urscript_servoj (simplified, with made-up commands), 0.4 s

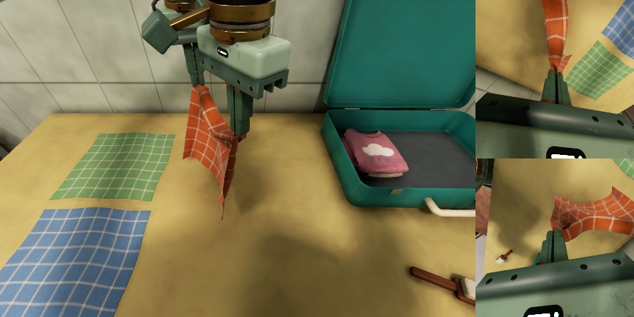R joints 138 12 -100 92 -90 106 -87, 452 -3 1065, -1 -1 -100, 77 64 -1, 2. L joints 131 12 -104 63 -103 114 28, 602 81 1065, 5 0 -100, -29 96 -1, 2. Torso joints 222. Base. Head 0 46. Camera 199 0 1256, 69 0 -72, 0 -100 0
right: servoj([2.4054, 0.2030, -1.7403, 1.6061, -1.5693, 1.8557, -1.5124])
right: rq_move(251)
left: servoj([2.2787, 0.2079, -1.8211, 1.0985, -1.7930, 1.9928, 0.4882])
left: rq_move(251)
set_torso([0.222])
set_base([0.000, 0.000, 0.0000])
set_head([0.0017, 0.8045])

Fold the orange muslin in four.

right: servoj([2.4017, 0.1443, -1.7214, 1.5841, -1.5641, 1.8518, -1.7648])
right: rq_move(255)
left: servoj([2.2795, 0.2192, -1.8177, 1.1177, -1.7918, 1.9690, 0.4022])
left: rq_move(255)
set_base([0.000, 0.000, -0.0001])
